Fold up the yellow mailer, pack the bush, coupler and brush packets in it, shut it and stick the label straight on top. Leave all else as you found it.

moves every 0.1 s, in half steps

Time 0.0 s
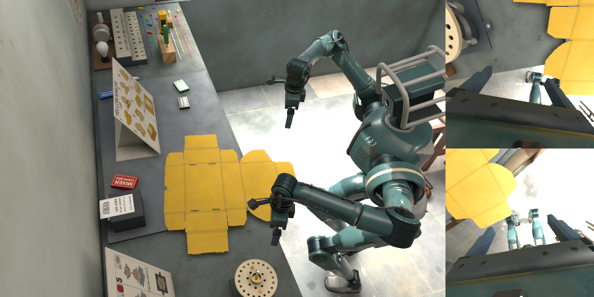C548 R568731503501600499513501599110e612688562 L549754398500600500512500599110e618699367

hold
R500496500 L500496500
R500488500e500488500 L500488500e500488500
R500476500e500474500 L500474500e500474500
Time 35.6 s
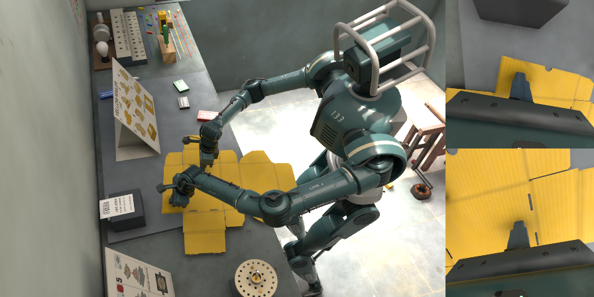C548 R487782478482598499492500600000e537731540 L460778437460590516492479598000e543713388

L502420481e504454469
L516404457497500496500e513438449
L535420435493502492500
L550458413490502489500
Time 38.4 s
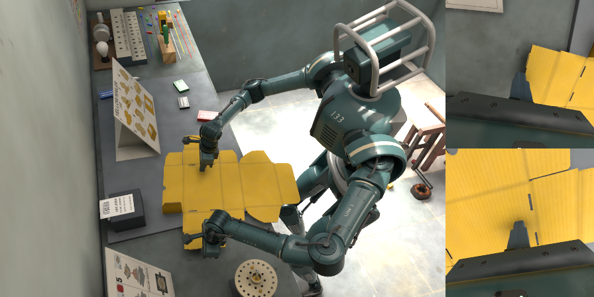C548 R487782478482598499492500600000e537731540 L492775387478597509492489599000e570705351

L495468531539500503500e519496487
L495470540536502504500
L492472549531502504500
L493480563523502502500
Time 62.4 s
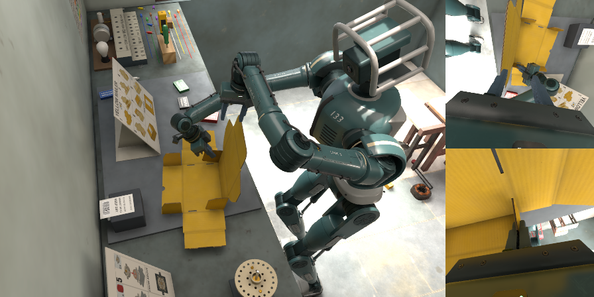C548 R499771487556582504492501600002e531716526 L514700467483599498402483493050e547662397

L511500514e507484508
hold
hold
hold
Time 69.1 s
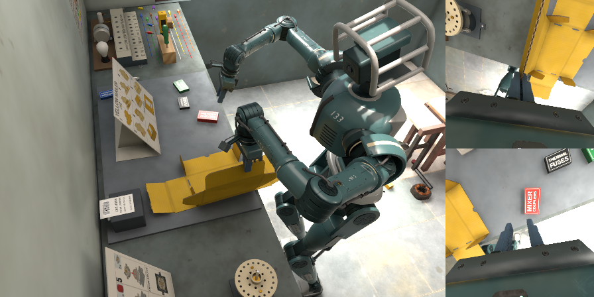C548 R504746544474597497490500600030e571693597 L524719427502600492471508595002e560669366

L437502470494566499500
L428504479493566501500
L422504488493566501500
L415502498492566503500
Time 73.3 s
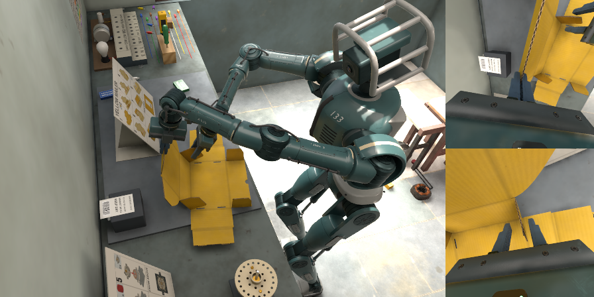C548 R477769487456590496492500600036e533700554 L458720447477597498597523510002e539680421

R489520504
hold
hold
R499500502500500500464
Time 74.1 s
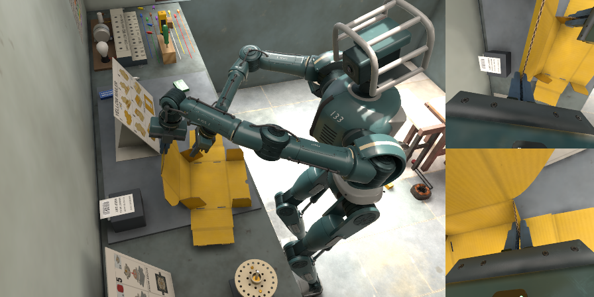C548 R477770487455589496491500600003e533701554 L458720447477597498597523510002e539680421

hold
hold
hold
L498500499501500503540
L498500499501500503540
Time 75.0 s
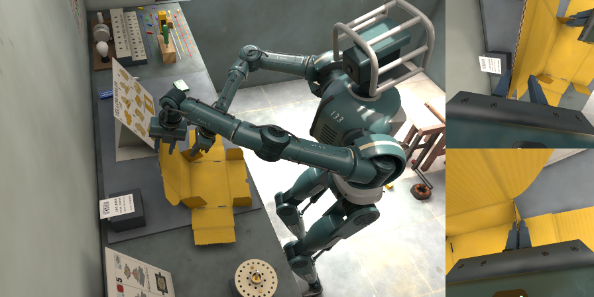C548 R477770487455589496491500600002e533701554 L458720447477597498597523510041e539680420

hold
hold
L504488502500500500486
L511462501
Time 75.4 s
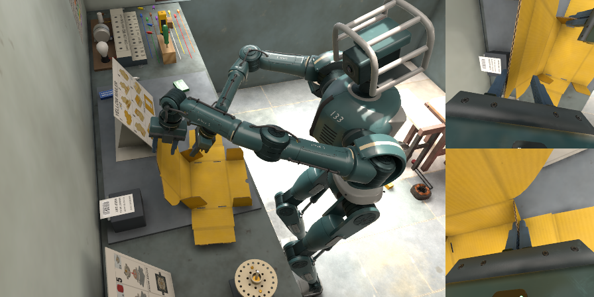C548 R477770487456589496491500600002e533701554 L458719447477597498597524510045e539680420

L519446498502498501500
L529462494505494503500
R500500500 L537484491506490505500
L541494488508488506500
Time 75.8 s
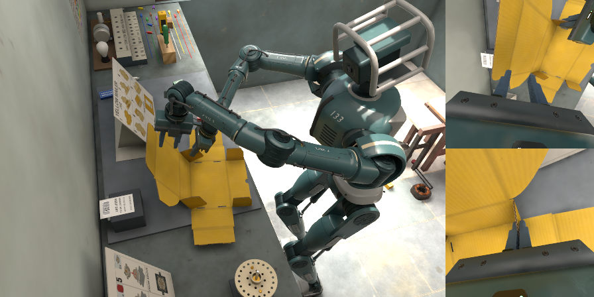C548 R477771487456590496491500600002e533701554 L464711446474597500596526514036e541674408

L540492490510486507500
L543494489511486505500
L553502485514480509500
L567508479518472513500
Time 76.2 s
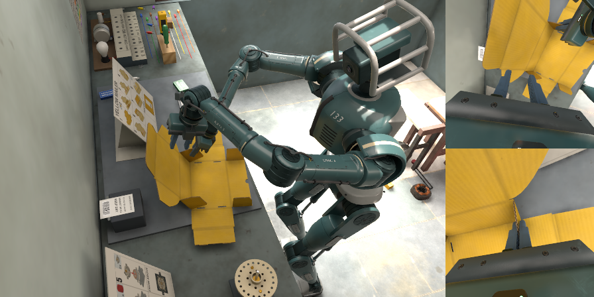C548 R477770487456590496491500600002e533701554 L472710444469595503592529525036e545673391

L578512475522466515500
L590516474527462517500e555504396
L600522474530456521500
L604540476532452522500
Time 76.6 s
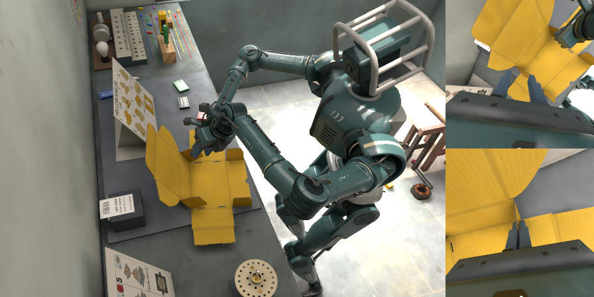C548 R477770487456590496491500600002e533701554 L489713438455589509578534553036e556674368

L596566483532450522500
L588588491532450522500
L583598497533448524500
L580602500530444521500
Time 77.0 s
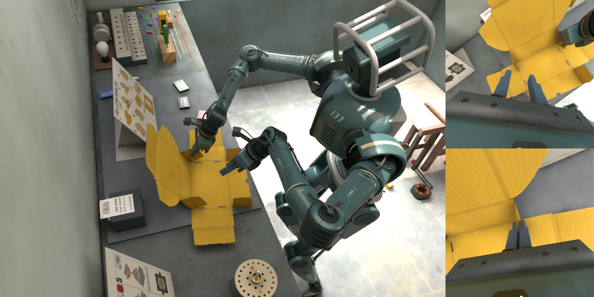C548 R477770487456590496491500600002e533701554 L508727434437577509547529584036e563684357

L578600499527442517500e461568526
Re500502500 L573600499523438522500e436584561
L573600499520434532500e425616595
L560598499523454531500e456616574
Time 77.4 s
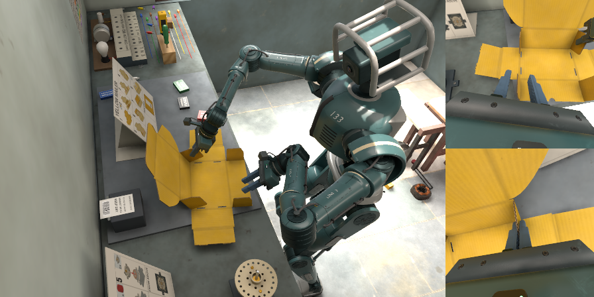C548 R477770487456590497491500600002e533701554 L526752434423563488496514599036e552702369

L532602497525488518500e507582514
L499592493518506508500e525540474
L475568493508506502464e518516480
L470538497
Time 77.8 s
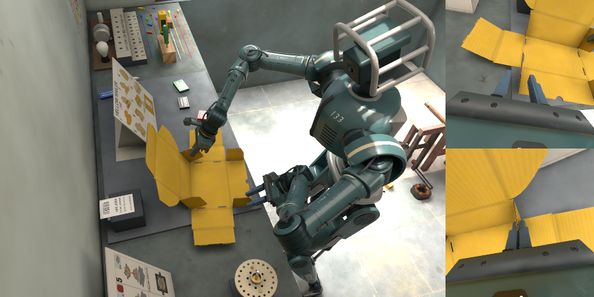C548 R477770487456590497491500600002e533701554 L528770433418557492491500600033e554714369

L485516499
hold
hold
hold
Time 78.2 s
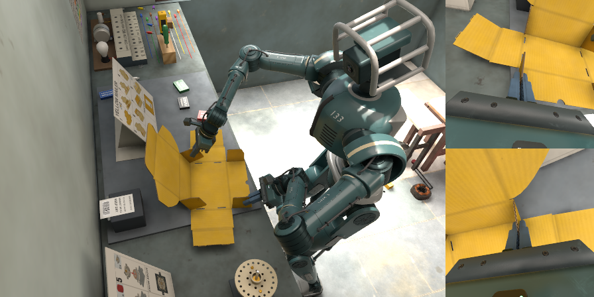C548 R477770487456590496491501600002e533701554 L526772433418557493491500600003e554714369

hold
hold
L495494497500500482500
L488488497501500465500
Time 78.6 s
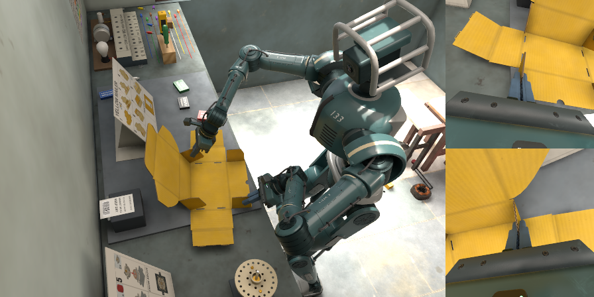C548 R477770487456590496491501600002e533701554 L525771433423564493491500600002e554713368

L486486496504500458500
L486488498504500458500e507446481
L486488498502498457500
L484490497502498457500
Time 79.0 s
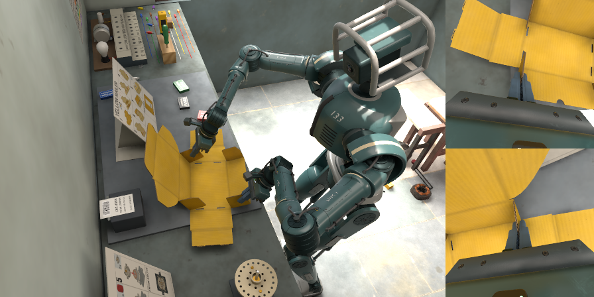C548 R477771487456590496491500600002e533701554 L522769433442581495492500600002e556702364

L482492496503498455500
L482494496503498455500
L482496496502498457500
L482500496502498457500
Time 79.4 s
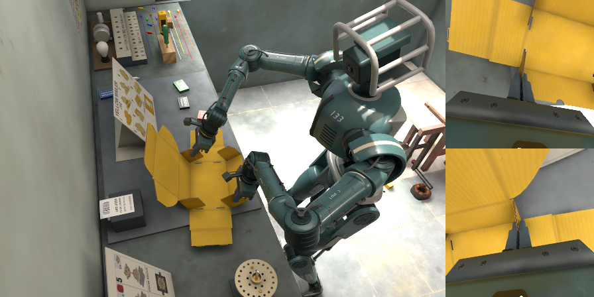C548 R477770487456590496491500600002e533701554 L518767432470595497492500600002e555697364

L480500495502498457500
L480502495502498457500
L482506496502498459500
L481508498502500459500
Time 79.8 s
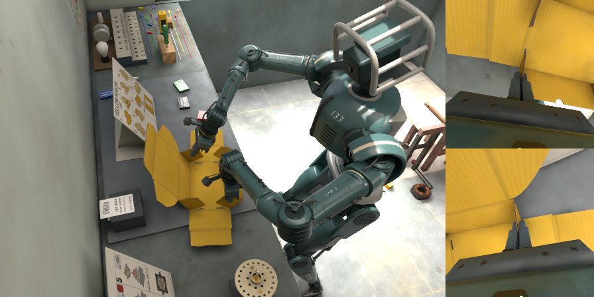C548 R477770487456590496491500600002e533701554 L513767432500600501491499600002e552698368

L481512498502500459500
L482516496502500459500e471516548
L482520496502498459500
L482524496502500459500
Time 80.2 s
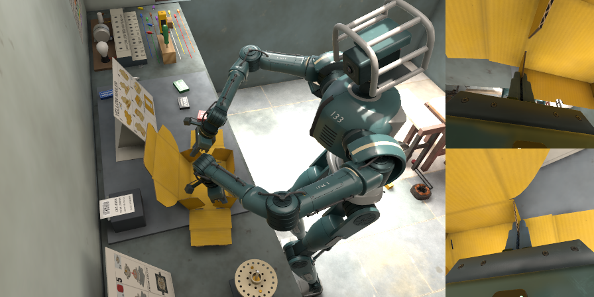C548 R477770487456590496491500600002e533702554 L509768432535594504491499600002e545701379

L483528494501500461500
R497502501500500504500 L486532496500500467500
R504504502499502515500 L491530496497500492500
R510508502500502529500 L497526496496502518500
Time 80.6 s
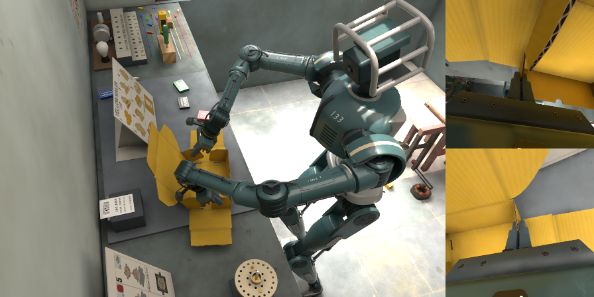C548 R478771487450586496492500600002e533702555 L506769432551586505491500600003e541707392

R512510503498500537500 L498524495495500533500
R512514503498500537500 L497524496495500535500
R512516503497500534500 L495524496495500535500e517482455
R512516503497500534500 L495524496495500533500
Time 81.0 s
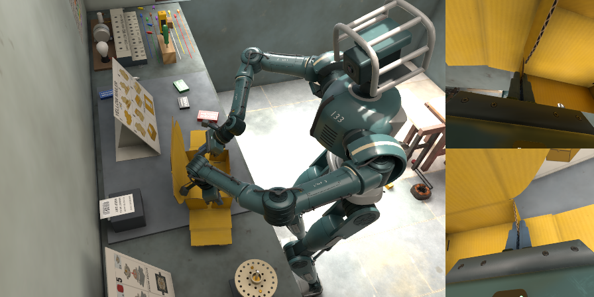C548 R481772487428569493491500600002e535707559 L505770432531595503491500600003e543703383

R510518502498500532500e507532503 L497522496498500523500
R510520502499502530500e505532498
R507520503499502522500
hold
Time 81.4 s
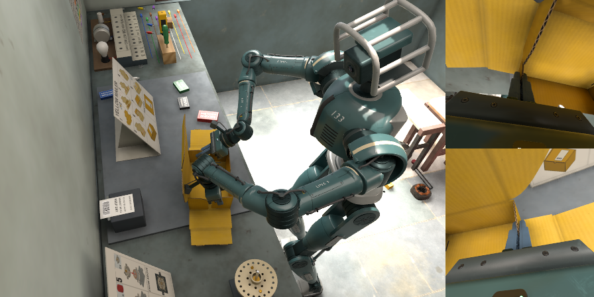C548 R482772487419558493491500600002e536711559 L505770432526597503491500600002e545701380

R505526503
R504526502500500509500
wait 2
L499520497498500504522
hold
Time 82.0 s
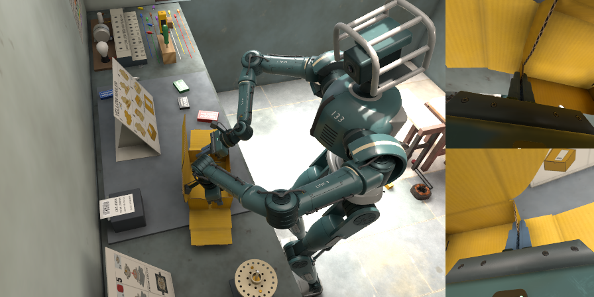C548 R482772487419559493491500600002e536711559 L505771431526597502491500600007e545702380

R505524503
L498500499
L498496499
L497472501
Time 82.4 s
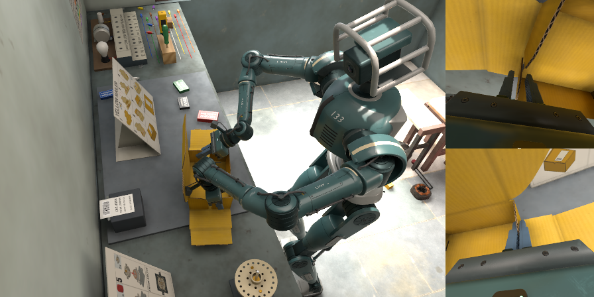C548 R482772487419558493491500600002e536711560 L505772431525597502491500600024e545702380

L494444499501500503500
L478426485503500508500
L460424468507498512490
L444450441511498519500
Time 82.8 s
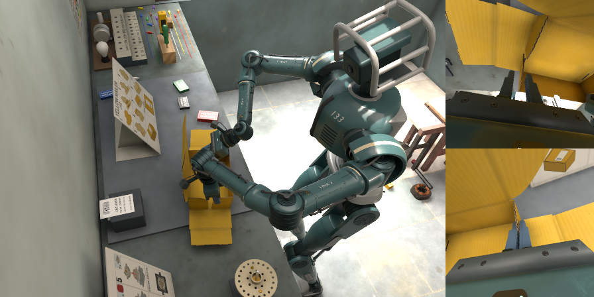C548 R482772487419558493491500600002e536711560 L501758428519598505491497600019e547696376

L439482418516498523500
L455510402516498523500e546506435
L476522391515496525500e560508424
L490528389515496525500
